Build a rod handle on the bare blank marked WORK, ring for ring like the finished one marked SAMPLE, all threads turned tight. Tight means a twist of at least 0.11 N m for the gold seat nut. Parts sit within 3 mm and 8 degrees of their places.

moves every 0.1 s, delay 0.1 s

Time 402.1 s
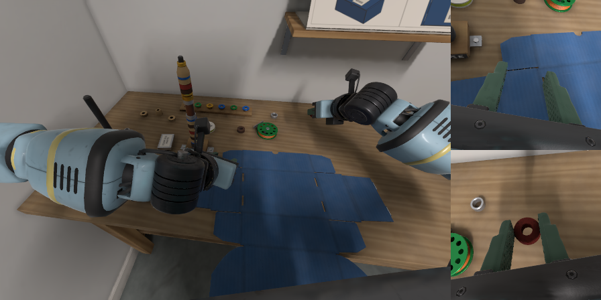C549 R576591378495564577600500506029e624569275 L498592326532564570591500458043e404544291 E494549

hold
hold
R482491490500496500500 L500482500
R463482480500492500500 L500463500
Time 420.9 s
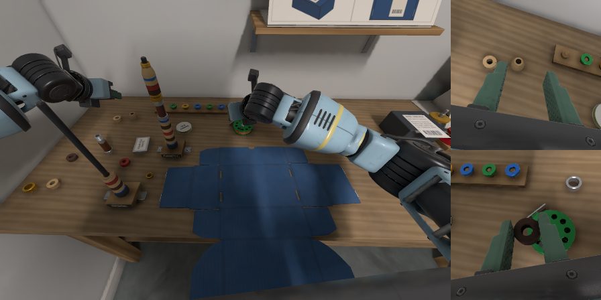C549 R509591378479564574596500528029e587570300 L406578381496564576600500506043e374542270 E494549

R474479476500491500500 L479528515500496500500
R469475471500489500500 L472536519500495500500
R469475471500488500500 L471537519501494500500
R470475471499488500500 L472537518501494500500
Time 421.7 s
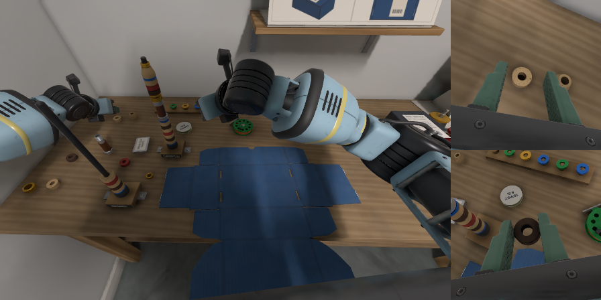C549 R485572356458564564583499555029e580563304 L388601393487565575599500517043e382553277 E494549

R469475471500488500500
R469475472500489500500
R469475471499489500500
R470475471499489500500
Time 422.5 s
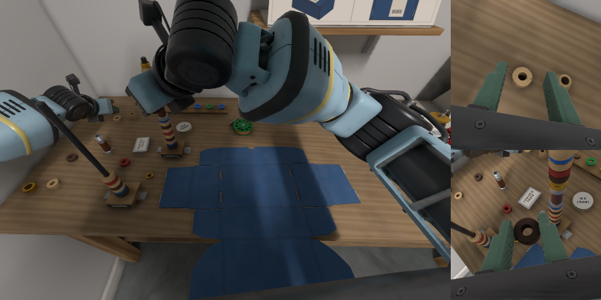C549 R458550330439565546560500580029e562550309 L388601393487564575599500517043e382553277 E494549

R470475471500489500500
R470475471500488500500
R470475471500488500500
R470475471500489500500
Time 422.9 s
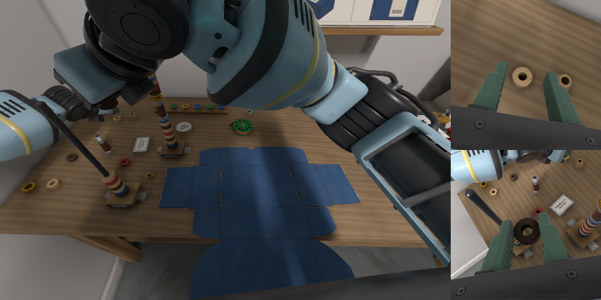C549 R444539317432565534545500589029e550543308 L388601393487564575599500517043e382553277 E494549

R472477472500490500500
R482486482500493501500
hold
hold
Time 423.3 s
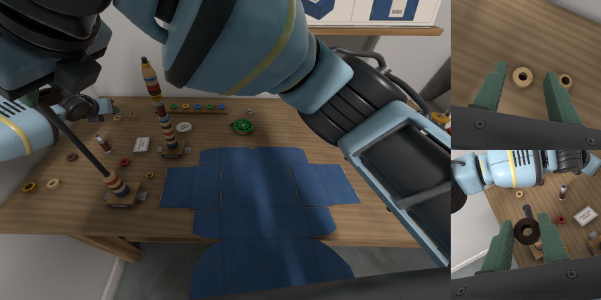C549 R435532308428564526534500594029e540536306 L388601393487564575599500517043e382553277 E494549

R501500501
hold
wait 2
L500499500
hold
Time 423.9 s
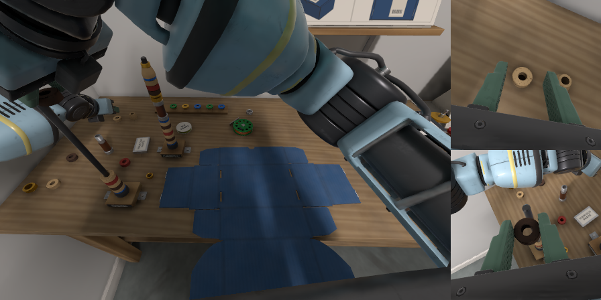C549 R435532308428564526534500594029e540536306 L388601393487564575599500517043e382553277 E494549

hold
hold
R491501504 L499507504
R481502507 L498514509
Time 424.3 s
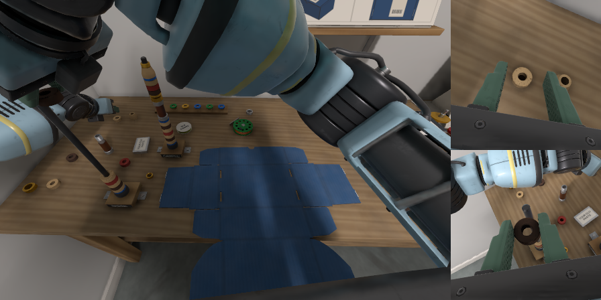C549 R435532308428564526534500594029e540536306 L388601393487564575599500517043e382553277 E494549

R477502508 L499521511
R480503508 L498522511
R488506504 L499519507
R496512501 L500513503
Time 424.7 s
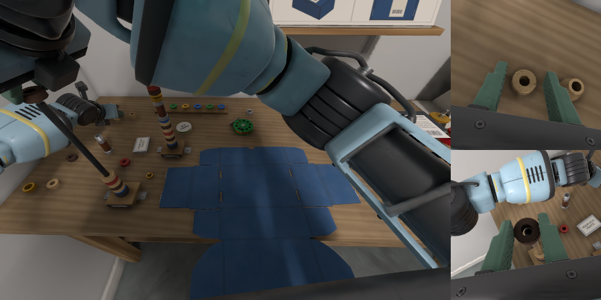C549 R426533312428564526534500594029e533535304 L387610398487565575599500517043e388557281 E494549

R500523500 L501507500
R501534500 L500502500500500500482
R500545500
R500551499
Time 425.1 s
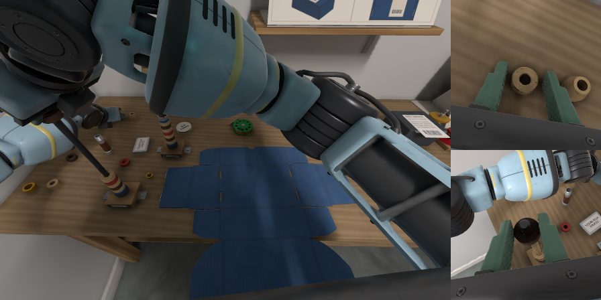C549 R425545312428564526534500594029e534541304 L387613398487564575599500517035e390559282 E494549

R500553499 L500500500
R500553499
R500553499
R500552498
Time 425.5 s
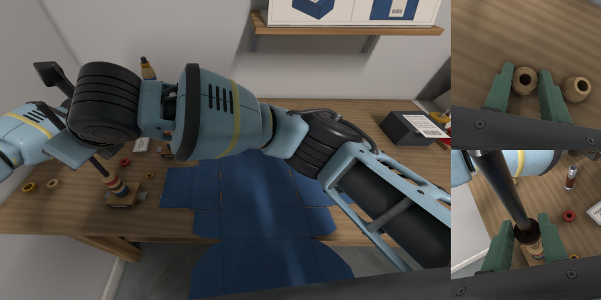C549 R425568312428564527535499594029e538555304 L387613398487564575599500517029e390559282 E494549

R500543498
R500530498499500500514
R500516498e501512497
Re499506498
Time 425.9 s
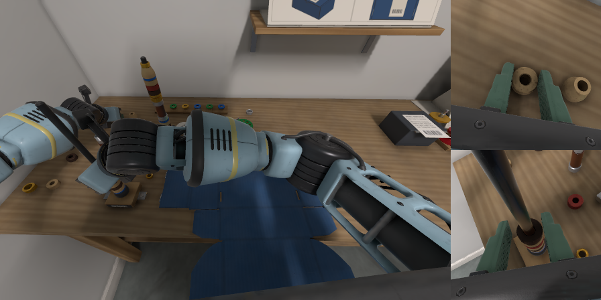C549 R425584312428564526534500594043e540566303 L387613398487564575599500517029e390559282 E494549

hold
hold
hold
hold
R513497496 L501486500
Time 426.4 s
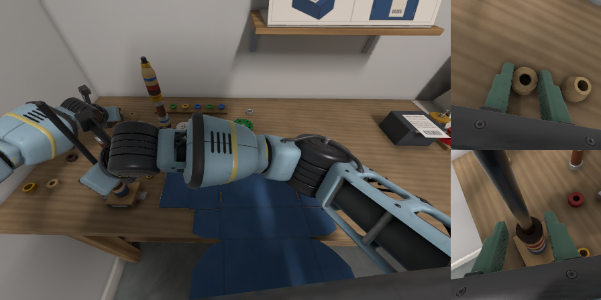C549 R425585312428564526534500594043e540567302 L387612398487564575599500517029e390559282 E494549

R527495490 L503471498
R537496483500501500500 L511461489500503500500e479477488
R539500476500503500500 L520462480500507500500
R538506471500505500500 L525464474500509500500
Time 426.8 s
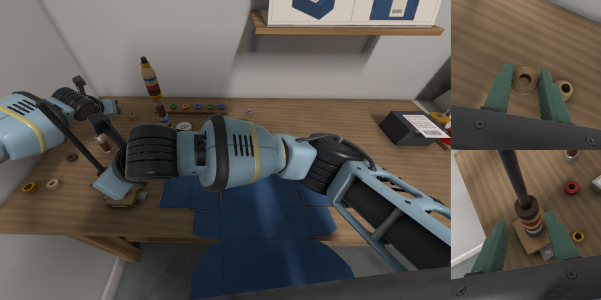C549 R435583307428564527535500594043e548568304 L390602396488564576599500515029e385554279 E494549

R535511467500506500500 L529467471500509500500
R533513465500507500500 L530467471500510500500
R532513465500507500500 L530468471499510500500
R531512468500506499500e507519492 L531468471499510500500
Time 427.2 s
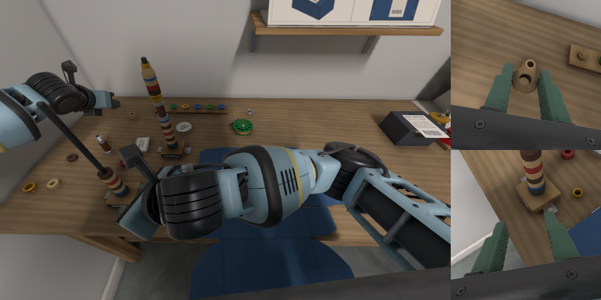C549 R451587294430564533543500590043e558574303 L401587384498564577600500502029e375547270 E494549

R527511473500506499500e505517493 L531468471500510499500
R516507483 L530468471500510499500
L530467470499510500500
L531468471499510500500
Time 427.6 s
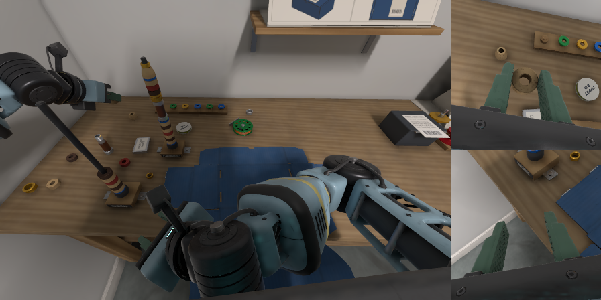C549 R462592282433564538549500587043e561580300 L414573371510564577599500488029e369541264 E494549

L533469472500510500500e497484494
L534469472500509500500
L535469473499508500500
L537471474499507500500
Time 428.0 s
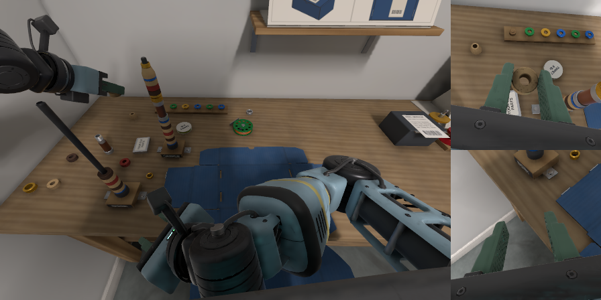C549 R462592282434564538550499587043e560580300 L426561360519564575597500475029e367535260 E494549

L538471476500507500500
L539471476500507500500
L540472477500506500500
L541473478500505500500e514480512
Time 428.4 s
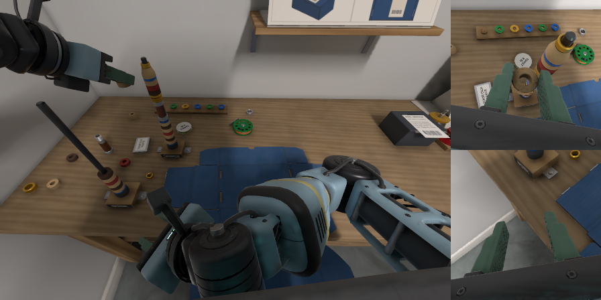C549 R462592282434564538549499587043e560580300 L444546347528564572593500464029e370529263 E494549

L541473478499505499500e516478512
L541473477500506500500e518478512
L541473478500506500500
L539474479500505500500
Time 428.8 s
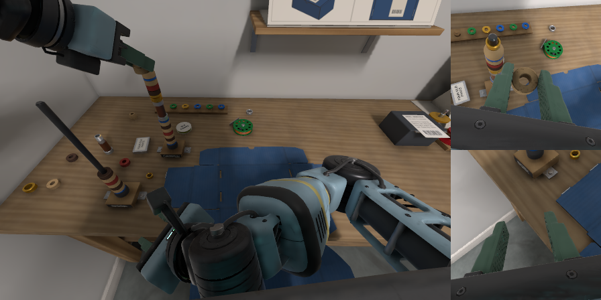C549 R462592282434564538549500587043e560580300 L462534337533564569590500457029e377520268 E494549

L534478481500504500500
L520487489500503500500
L507495497
L500499500
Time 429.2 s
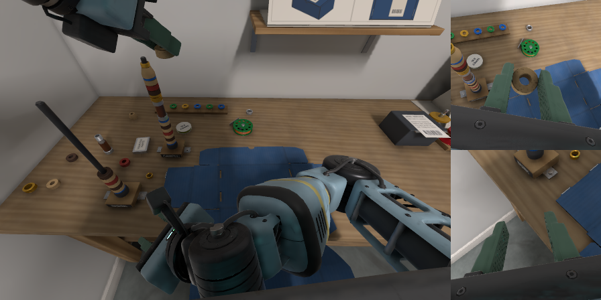C549 R461592282434564538549499587043e560580300 L475525330537564567587501451029e385512272 E494549

R500500500
B500500501
B499500509
B498500523
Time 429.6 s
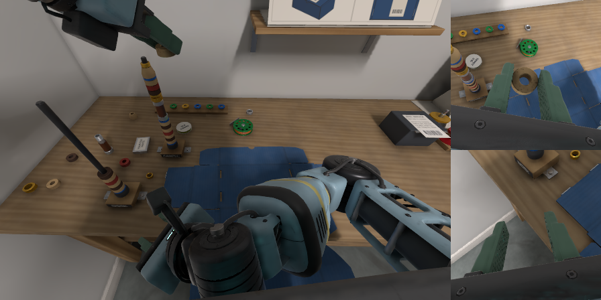C549 R462592282434564538549499587043e560580300 L476525329538564567587500451029e385512272 E494549

B496500539
B495500552
B495500562
L500500500 B494501568
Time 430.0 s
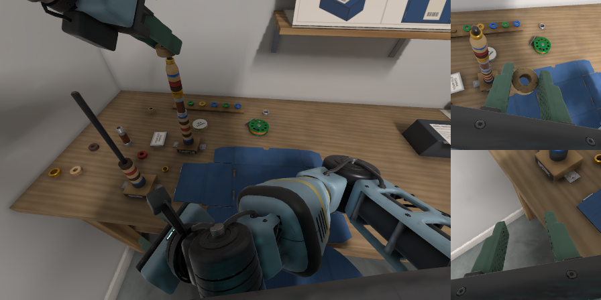C549 R462592282434564538549500587043e560580300 L476525329538564567587500451029e385512272 E494549

B494501569
B494500567
B495500560
B496500549
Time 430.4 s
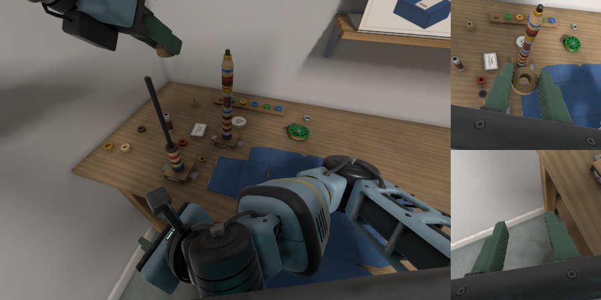C549 R462592282434564538549499587043e561580300 L476525329538564567587500451029e385512272 E494549

B497500534
B498500519
hold
hold
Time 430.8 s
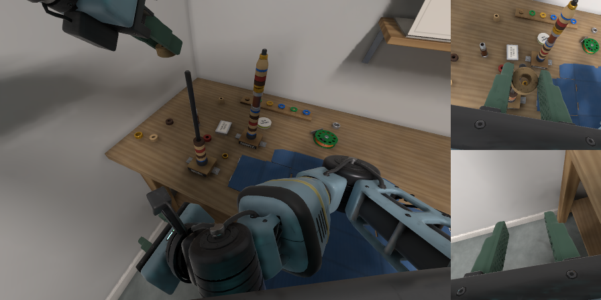C549 R462592282434564538550499587043e560580300 L476525329538564567587500451029e385512272 E494549

hold
hold
hold
R513498516500504500500 L501507500
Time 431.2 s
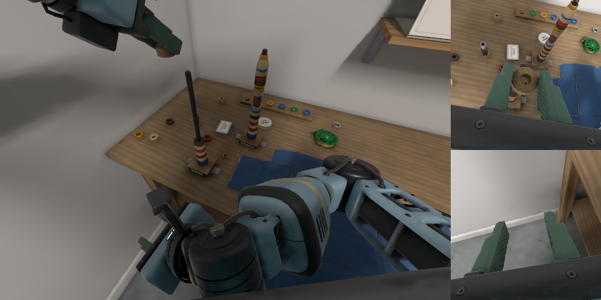C549 R462592282434564538549499587043e560580300 L476525329538564567587500451029e385512272 E494549

R527495532499508500500 L501515501
R533494539499510500500 L502519502
R532494538500510500500 L502517501
R532495538500511500500 L500510500
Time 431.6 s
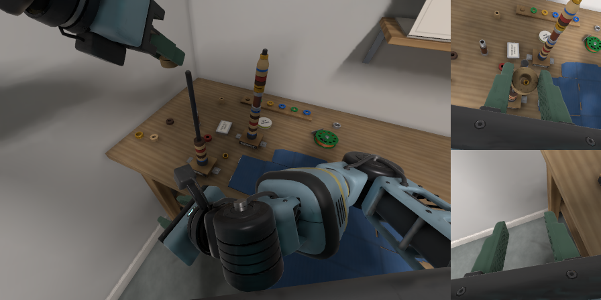C549 R471590293438565544558500582043e572578300 L476530330538564567587500451029e384515273 E494549

R532494539500511500500 L500504500
R532494539500510500500
R532494539501510500500
R532495539500510500500
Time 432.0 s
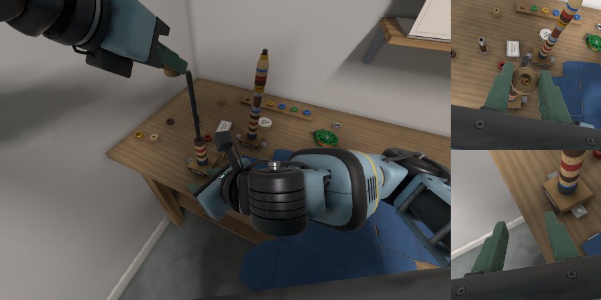C549 R485587310445564553570501572043e587574299 L477533330538564567587500451029e384516273 E494549

R532494539500511499500
R533494539500511499500
R532494538500510500500
R533494538500510500500
